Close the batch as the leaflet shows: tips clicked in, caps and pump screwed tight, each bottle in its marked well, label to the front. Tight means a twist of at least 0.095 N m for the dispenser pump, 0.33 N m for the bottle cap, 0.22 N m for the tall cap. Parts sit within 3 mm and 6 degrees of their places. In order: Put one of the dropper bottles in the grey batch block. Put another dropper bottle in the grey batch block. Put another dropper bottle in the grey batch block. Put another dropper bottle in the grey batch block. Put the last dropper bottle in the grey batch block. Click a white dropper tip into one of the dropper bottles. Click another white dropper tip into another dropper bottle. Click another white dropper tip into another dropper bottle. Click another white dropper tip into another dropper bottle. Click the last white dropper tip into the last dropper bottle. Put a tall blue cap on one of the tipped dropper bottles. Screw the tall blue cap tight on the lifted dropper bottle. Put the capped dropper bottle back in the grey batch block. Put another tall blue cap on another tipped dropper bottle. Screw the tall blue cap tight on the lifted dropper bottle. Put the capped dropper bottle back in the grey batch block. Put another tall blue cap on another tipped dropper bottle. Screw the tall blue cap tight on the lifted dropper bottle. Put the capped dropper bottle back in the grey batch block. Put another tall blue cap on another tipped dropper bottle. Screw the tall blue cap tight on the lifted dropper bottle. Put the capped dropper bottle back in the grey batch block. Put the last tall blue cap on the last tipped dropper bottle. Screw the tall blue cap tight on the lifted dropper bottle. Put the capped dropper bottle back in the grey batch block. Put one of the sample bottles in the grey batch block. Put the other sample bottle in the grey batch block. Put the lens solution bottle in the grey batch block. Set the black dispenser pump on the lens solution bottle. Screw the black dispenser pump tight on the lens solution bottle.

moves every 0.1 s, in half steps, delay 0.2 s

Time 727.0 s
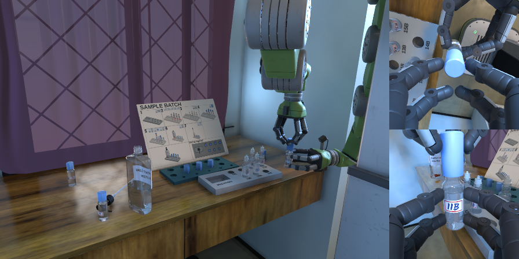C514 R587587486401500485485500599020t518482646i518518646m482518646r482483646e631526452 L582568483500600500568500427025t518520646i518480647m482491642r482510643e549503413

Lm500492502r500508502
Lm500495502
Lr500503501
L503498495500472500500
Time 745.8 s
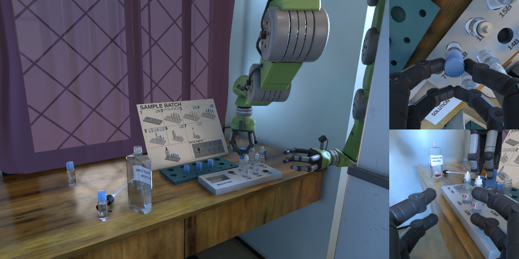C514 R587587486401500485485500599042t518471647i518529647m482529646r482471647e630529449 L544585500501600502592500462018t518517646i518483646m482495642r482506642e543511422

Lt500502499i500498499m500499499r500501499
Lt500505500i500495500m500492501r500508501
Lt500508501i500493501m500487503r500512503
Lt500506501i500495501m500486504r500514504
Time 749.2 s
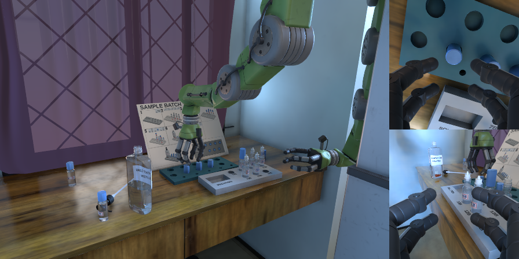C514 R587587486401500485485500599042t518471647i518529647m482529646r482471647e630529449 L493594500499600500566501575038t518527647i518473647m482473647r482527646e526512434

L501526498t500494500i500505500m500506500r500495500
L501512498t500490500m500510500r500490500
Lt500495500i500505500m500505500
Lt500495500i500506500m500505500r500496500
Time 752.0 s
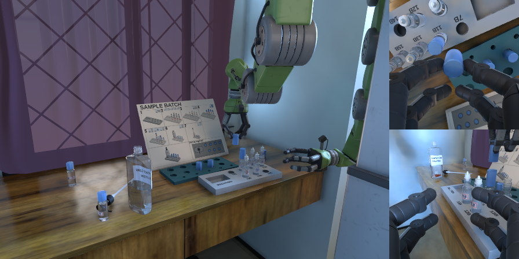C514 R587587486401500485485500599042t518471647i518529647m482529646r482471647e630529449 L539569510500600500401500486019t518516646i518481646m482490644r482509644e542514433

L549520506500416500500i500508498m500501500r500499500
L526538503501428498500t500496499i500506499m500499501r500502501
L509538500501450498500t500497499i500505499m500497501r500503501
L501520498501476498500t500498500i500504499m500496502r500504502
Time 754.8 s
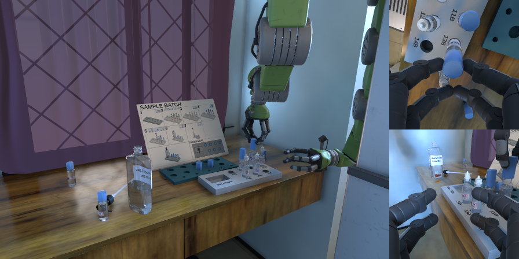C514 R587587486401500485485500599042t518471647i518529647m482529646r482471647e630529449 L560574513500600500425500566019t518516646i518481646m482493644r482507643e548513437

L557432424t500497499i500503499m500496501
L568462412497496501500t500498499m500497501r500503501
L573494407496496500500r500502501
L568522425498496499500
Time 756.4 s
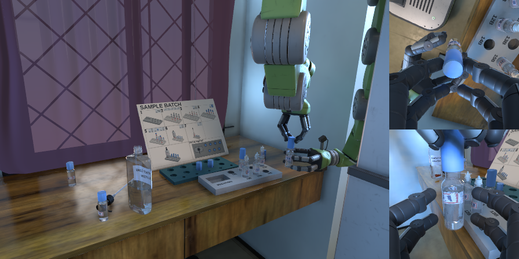C514 R587587486401500485485500599042t518471647i518529647m482529646r482471647e630529449 L588567489500600500421500562020t518517647i518481647m482487645r482512646e554516422

Lr500501500
Li500502499
hold
Li500503499
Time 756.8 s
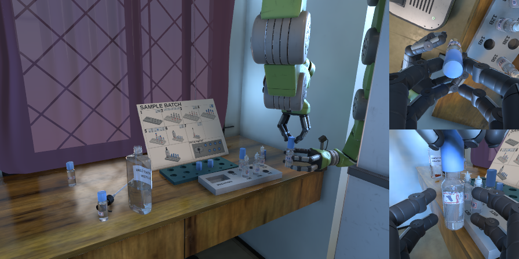C514 R587587486401500485485500599042t518471647i518529647m482529646r482471647e630529449 L588567489500600500421500562020t518517647i518480647m482486646r482513646e554516422

Li500504499r500499500
Li500505499m500501500
L496498498500490500500t500497499i500506498r500498499
L493498501500454500500
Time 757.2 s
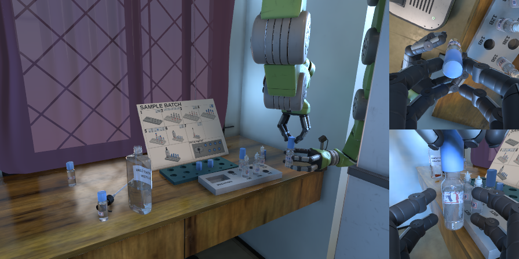C514 R587587486401500485485500599042t518471647i518529647m482529646r482471647e630529449 L588567489500600500421500562021t518517647i518480647m482486646r482514646e554516422

L487500502500416500500i500504499
L486500501500398500500r500501500
L485500499500394500500t500498499m500499500
L484498496500392500500i500503499
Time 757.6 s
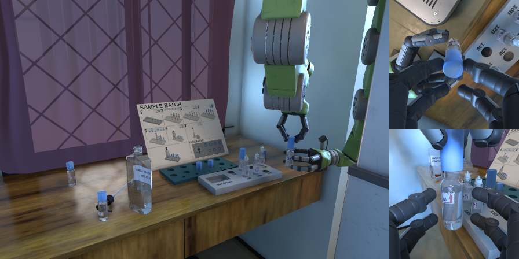C514 R587587486401500485485500599042t518471647i518529647m482529646r482471647e630529449 L587567490500600500406500535020t518517647i518481646m482487646r482512645e554517422

L485498494500394500500
L485498490500394500500t500496499i500506499m500502500r500498500
L488498489500404500500t500494498i500509497m500505498r500495498
L493500492500440500500t500493498i500510497m500506498r500494498
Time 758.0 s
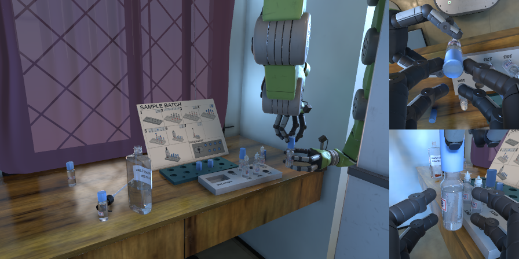C514 R587587486401500485485500599042t518471647i518529647m482529646r482471647e630529449 L584567490500600500408500460020t518517646i518481647m482486646r482513645e552520421

Lt500494498i500508497m500504499r500497499
Lt500496498i500506498m500499500r500501500
Lt500497499i500505498m500497501r500503501
Lt500498499i500504499m500496501r500504501
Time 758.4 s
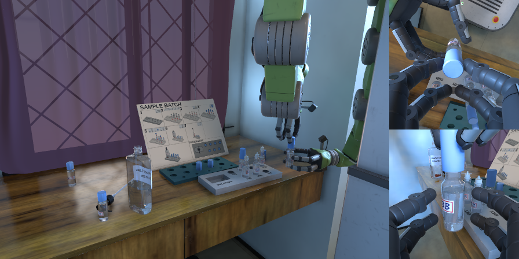C514 R587587486401500485485500599042t518471647i518529647m482529646r482471647e630529449 L583567489500600500436500423019t518516646i518481647m482491644r482508644e552521420

L499498497r500503501
Lt500496499i501505499m500499500r500501501
Lt500495499i501507498m500502500r500498500
Lt500494498i501509497m500504499r500496499
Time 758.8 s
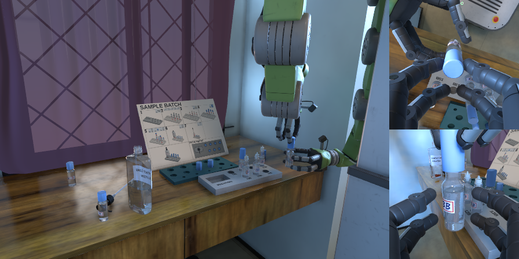C514 R587587486401500485485500599042t518471647i518529647m482529646r482471647e630529449 L583567489500600500435500424020t518517646i518481647m482488645r482512645e552521420

Li501508497m500503499
Li501507498m500501500r500499500
Lt500496499i501506499m500498501r500501501
Lt500497499i501505499r500502501
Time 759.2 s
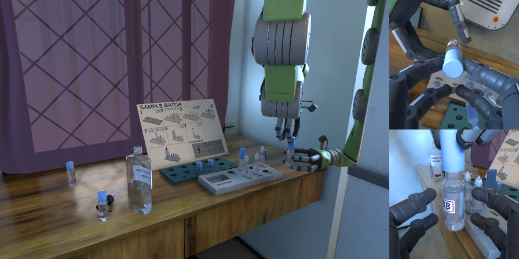C514 R587587486401500485485500599042t518471647i518529647m482529646r482471647e630529449 L583567489500600500435500424019t518516646i518481647m482490644r482509644e552521420

Rt500503500i500498500m500498500r500502500 Lt500496499i501507498m500499500r500501500
Rt500508500i500492500m500493500r500508500 Lt500491497i501514495m500507497r500494497
Rt500512500i500488500m500489500r500512500 Lt500486494i501522491m500515493r500486493
Rt500512500i500488500m500489500r500512500 Lt500483493i501524489m500516492r500484492
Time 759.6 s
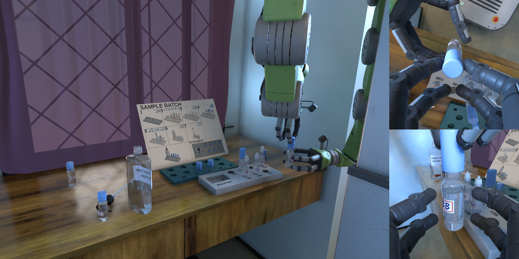C514 R587587486401500485485500599041t518472647i518529647m482529646r482471647e630529449 L583567489500600500435500424020t518516647i518481647m482489645r482510645e552521420

Rt500505500i500493500m500489500r500511500 Li501525489m500513493r500486493
Rt500500499i500500499m500501500r500506500 Lt500483493
Rt500507497i500490496m500492497r500508497 Lr500487494
Rt500515495i500480493m500482493r500518492
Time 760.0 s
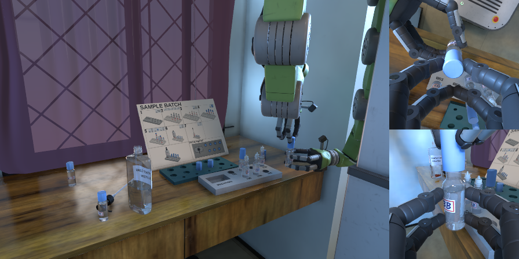C514 R587587486401500485485500599022t518482648i518520648m482520647r482481647e630529449 L583567489500600500435500424018t518515646i518482646m482494643r482505643e552521420

Rt500520492i500473489m500474489r500525488
Rr500524489
L499498497500504500500
L504498502500542500500
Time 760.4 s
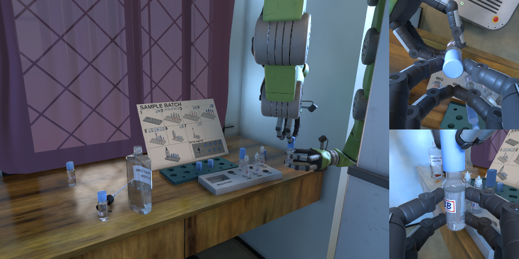C514 R587587486401500485485500599020t518483647i518519647m482520647r482483647e630529449 L583567489500600500435500424017t518515646i518482646m482494643r482505643e552521420

L510500507500588500500
L514500508500614500500
Re500502500 L516500504501620498500e506480506
L518498501501622498500
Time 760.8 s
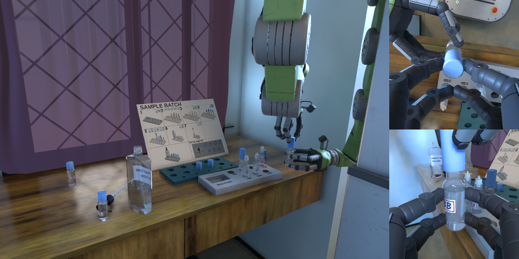C514 R587587486401500485485500599020t518483647i518519647m482519646r482483647e630529449 L583567490500600500415500447017t518515646i518482646m482494643r482505643e552520421

L516498495500622500500
L516500491502620501500
L516500488501620498500
L512500486500620500500
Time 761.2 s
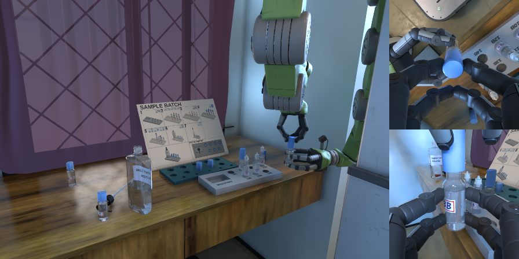C514 R587587486401500485485500599020t518483647i518519647m482519646r482483647e630529449 L587567490500600499405500530017t518515646i518482646m482494643r482505643e554516422

L509500484500620500500
L506500480500620500500
L502500479500622500500
L500498479500622500500
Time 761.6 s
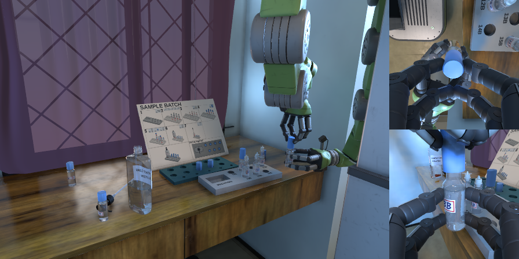C514 R587587486401500485485500599020t518483647i518519647m482519646r482483647e630529449 L590567488500600499461500592017t518515646i518482646m482494643r482505643e554514421

L494498481500620500500
L491500484500620500500
L488500484500620500500
L486500488500620500500
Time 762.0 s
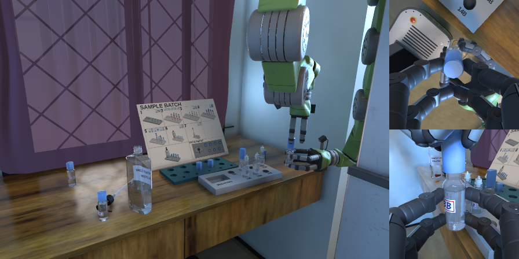C514 R587587486401500485485500599020t518483647i518519647m482519646r482483647e630529449 L590567484499600500546501589017t518515646i518482646m482494643r482505643e553512418

L483500489500622500500
Re500502500 L482500495500622500500e491478488
L481500497500620500500
L481500501500620500500
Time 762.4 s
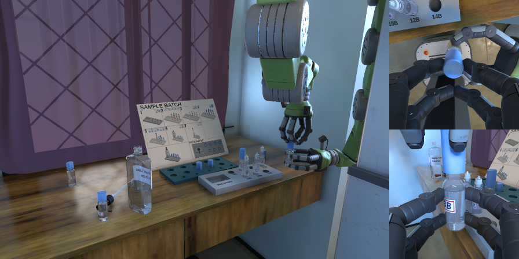C514 R587587486401500485485500599020t518483647i518519647m482519646r482483647e630529449 L587567482499600500598501522017t518515646i518482646m482494643r482505643e551510414

L484500505500616500500
L489500503500578500500
L496498500500532500500
hold
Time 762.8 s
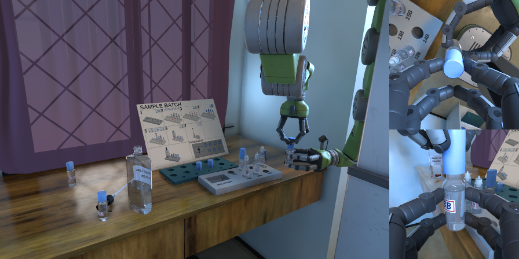C514 R587587486401500485485500599020t518483647i518519647m482519646r482483647e630529449 L584567482500600500580500440017t518515646i518482646m482494643r482505643e549506413

hold
L501500498
hold
hold
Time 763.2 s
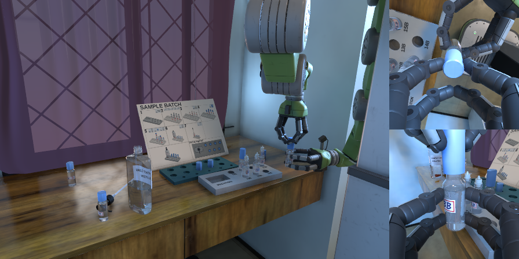C514 R587587486401500485485500599020t518483647i518519647m482519646r482483647e630529449 L583567483500600500571500429017t518515646i518482646m482494643r482505643e549505413

hold
hold
Li501524490
hold
